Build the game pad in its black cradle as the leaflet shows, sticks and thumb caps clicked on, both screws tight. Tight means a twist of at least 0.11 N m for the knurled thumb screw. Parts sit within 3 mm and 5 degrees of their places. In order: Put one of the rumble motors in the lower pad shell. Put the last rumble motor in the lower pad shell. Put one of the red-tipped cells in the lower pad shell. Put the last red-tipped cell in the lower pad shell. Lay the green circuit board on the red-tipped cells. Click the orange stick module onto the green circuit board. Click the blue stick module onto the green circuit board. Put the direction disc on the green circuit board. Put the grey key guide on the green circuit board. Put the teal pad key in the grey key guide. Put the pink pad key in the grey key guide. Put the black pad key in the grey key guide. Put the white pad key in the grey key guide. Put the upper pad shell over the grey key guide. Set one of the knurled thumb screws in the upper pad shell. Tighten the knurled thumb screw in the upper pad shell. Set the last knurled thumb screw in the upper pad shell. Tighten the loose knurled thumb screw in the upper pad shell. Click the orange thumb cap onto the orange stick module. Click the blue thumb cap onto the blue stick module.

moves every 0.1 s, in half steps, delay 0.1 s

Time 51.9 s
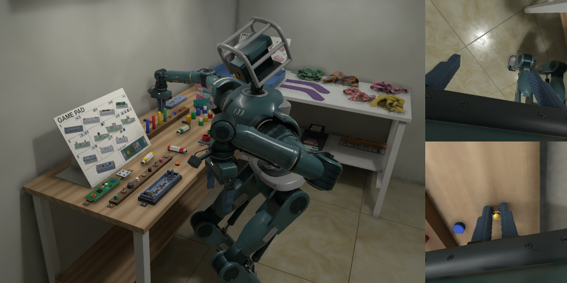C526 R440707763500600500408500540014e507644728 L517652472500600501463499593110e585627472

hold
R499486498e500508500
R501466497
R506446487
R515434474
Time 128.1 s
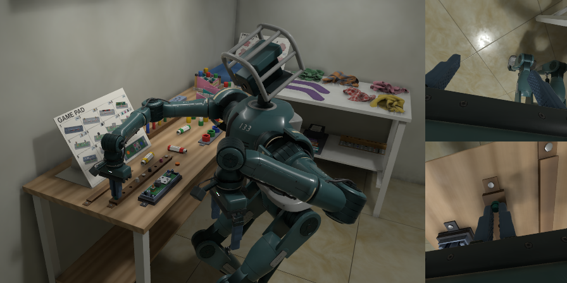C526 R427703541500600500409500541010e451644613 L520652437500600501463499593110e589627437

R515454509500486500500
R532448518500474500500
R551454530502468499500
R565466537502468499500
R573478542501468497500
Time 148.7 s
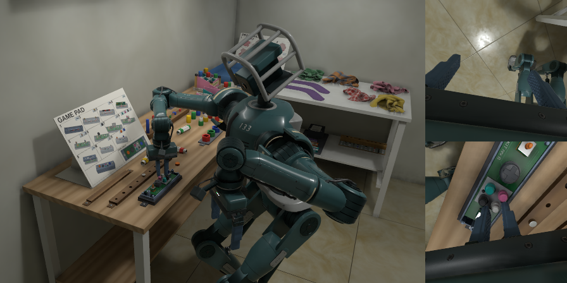C526 R464698572500600500407500464017e457644647 L520652437500600501463499593110e589627437

R500492500
R500480500
R500470500
R500468500
R502474499e500482500 Le500500500
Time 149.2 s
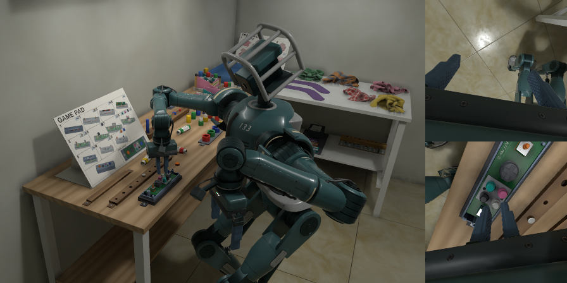C526 R464693572500600500407500464017e457642648 L520652437500600501463499593110e589627437

hold
R500498500
hold
hold
B499499500
B497496500
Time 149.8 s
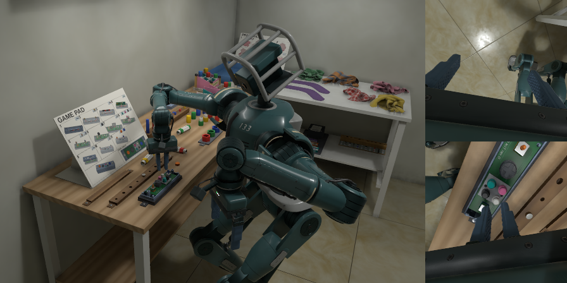C526 R465691572500600500407500464017e457640648 L520652437500600501463499593110e589627437

B494491500
B491486500
B487482500
B484479500
B482475500
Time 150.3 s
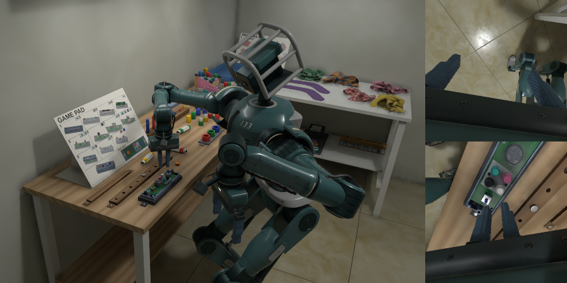C526 R467691582500600500407500464017e459640657 L523652446500600501463499593110e591627446

B480472500
B477469500
B476467500
B474464500
B473463500
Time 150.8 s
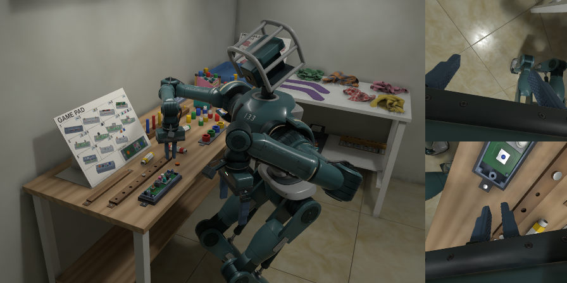C526 R471691599500600500407500464017e464640677 L527652464500600501463499593110e596627467

B473462500
B473462500
B473462500
B473463500
B474465500
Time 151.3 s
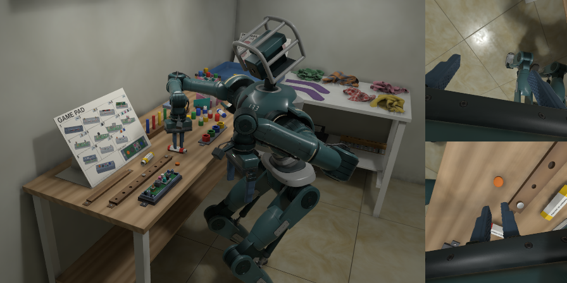C526 R477691624500600500407500464017e470640702 L533652489500600501463499593110e602627491

B476467500
B478468500
B479471500
B482475500
B484479500
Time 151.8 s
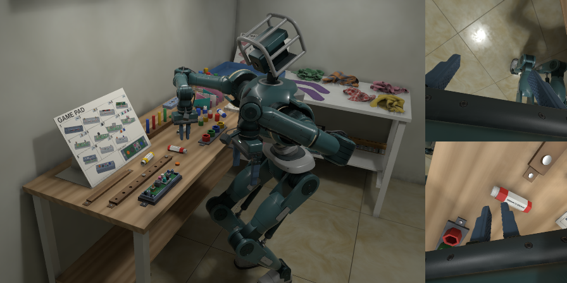C526 R483691646500600500407500464017e475640721 L539651511500600500463499593110e607627511

B487482500
B490486500
B494491500
B497496500
hold
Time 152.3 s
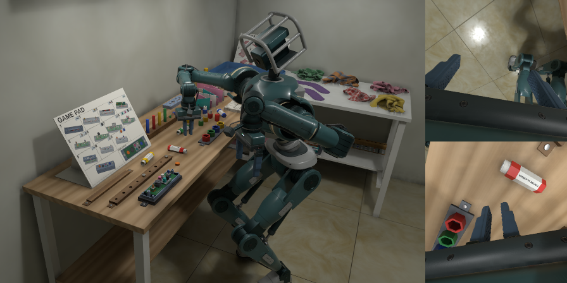C526 R485691654500600500407500464017e477640729 L540651519500600500463499593110e609627519

hold
hold
hold
R499500503500500500540
R498500515500504500540
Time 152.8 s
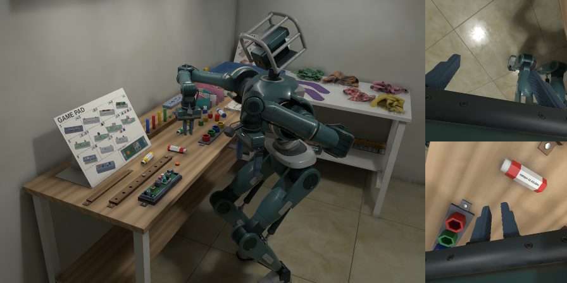C526 R485691654500600500407500464024e477640729 L541652518500600501463499593110e609627519

R494500532500508500540
R490502560500512500540
R484502585500514500537
R484502599500514500500
R481502603500514500500
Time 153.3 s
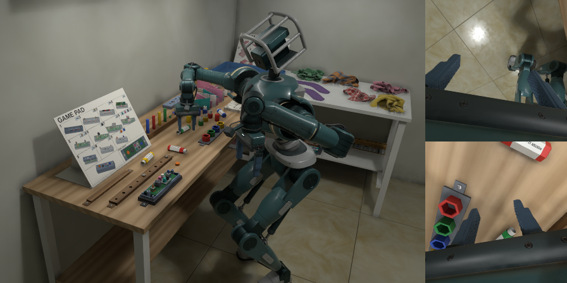C526 R481691672500600500403500474065e488641747 L541652519500600501463499593110e609627519

R482502605500516500500
R482502605500516500500
R481502603500514500500
R480502604500514500500
R480504604500516500500
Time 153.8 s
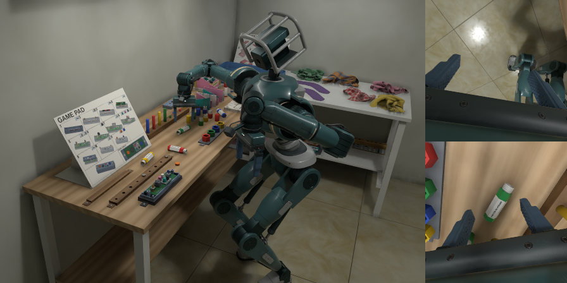C526 R475692703500600499401500490075e512641767 L541652518500600501463499593110e609627519

R480504604502516499500
R480502604502514499500
R480502604500514500500e563500522
R480502604500514500500e557502517
R480502604500516500500e551500514
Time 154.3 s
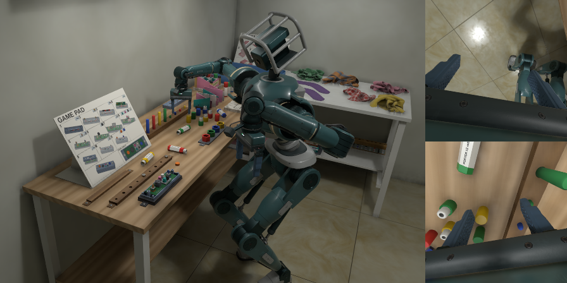C526 R470693729500600499400500502075e530640775 L541652519500600501463499593110e609628519

R481502606501516502500e540500508
R481504606501514502500e529502506
R480502604500514500500
R480502604500516500500
R481504606503516501500
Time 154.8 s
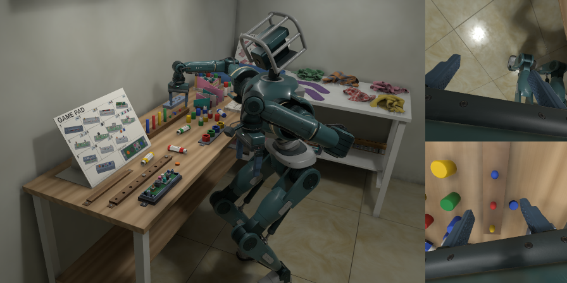C526 R464693758500600499401500516075e538640776 L541652518500600501463499593110e609627519

R481502606503514501500
R478502605501514502500
R478502605500514500500e477504498
R477504604500514500500e469508496
R477508601501516502500e463506493
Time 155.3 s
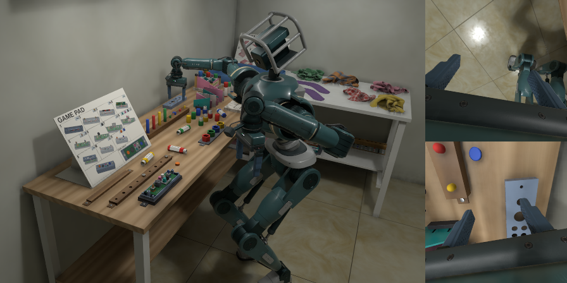C526 R458694789500600499405501531075e533640775 L541651519500600501463499593110e609627519

R480520590503516501500
R486530572503514501500
R490532541503510501500
R493526516501508502500
R497516502
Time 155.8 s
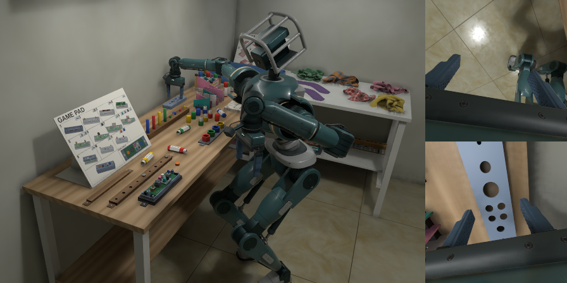C526 R455701802500600500408500540075e525640773 L541652519500600501463499593110e609627519

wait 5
R499500498
hold
R499500498
hold
hold
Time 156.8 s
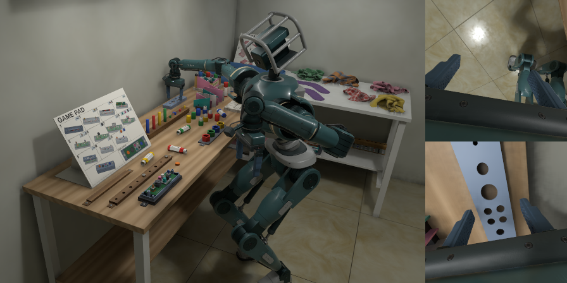C526 R455701802500600500409500541075e525640773 L541652519500600501463499593110e609627519

R504502495
R506504491
R506512494
R501518497499500498500
R500520500
R499518498
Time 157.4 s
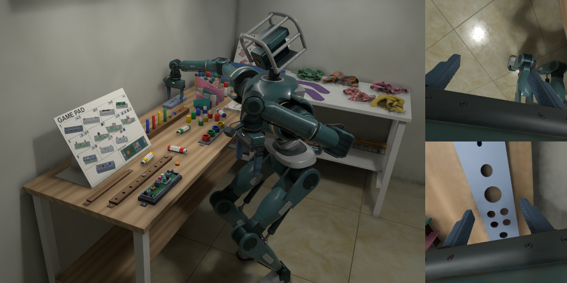C526 R456704801500600500409500541075e526640774 L541652519500600501463499593110e609627519

R500514500
R500510500
hold
R500502500
R500500500500500500478
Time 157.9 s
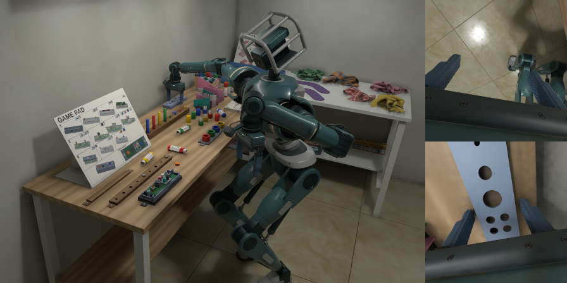C526 R456707801500600500409500541075e526640773 L541652519500600501463499593110e609627519

hold
hold
hold
R500500500500500500491
hold
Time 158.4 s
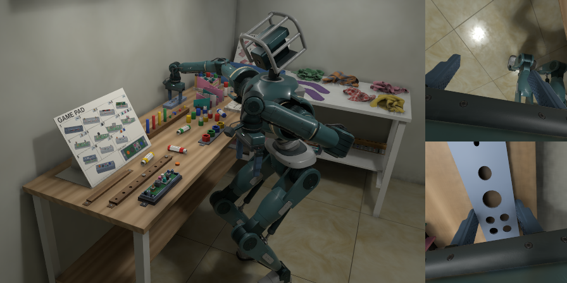C526 R456707801500600500409500541057e526640773 L541652519500600501463499593110e609627519

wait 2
R502484499
R501468494
R505448481
R509434464
R514436447
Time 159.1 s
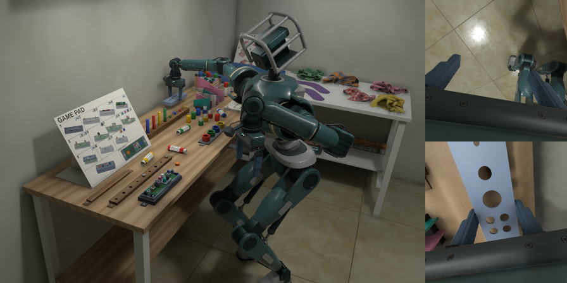C526 R457695795500600500409500541057e530640775 L541652519500600501463499593110e609627519

R520450429e537504510
R525464414
R526474404
R529484398499500498500
R529492395
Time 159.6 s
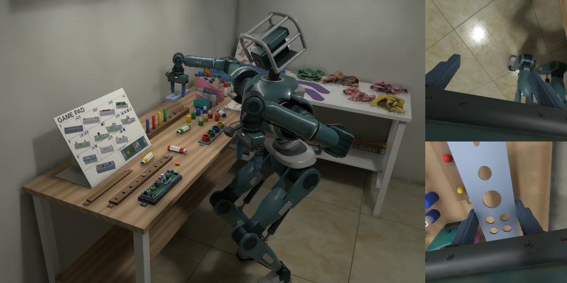C526 R464687771500600501409499541057e539639776 L541652519500600501463499593110e609627519

R530498392e511506503
R528500393499500498500
R527500392
R527500392
R525500391
